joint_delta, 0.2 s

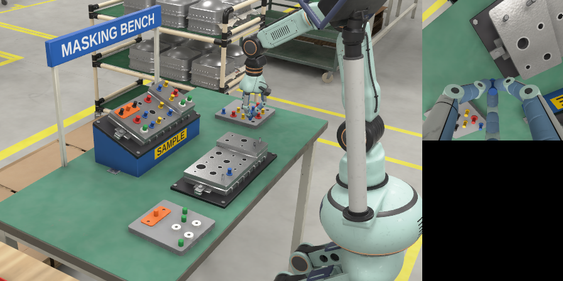R joints 4 -2 116 0 55 -34, 362 -30 143, 0 -1 -100, 87 49 0, 7, tips 0 -11 146, 10 5 147, -11 6 146. Torso joints 169. Base. Camera -379 1573 949, 43 -77 -46, -86 -51 4

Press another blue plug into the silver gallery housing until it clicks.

R426475532491497569493t500508496i489495494m510494494 B500500500
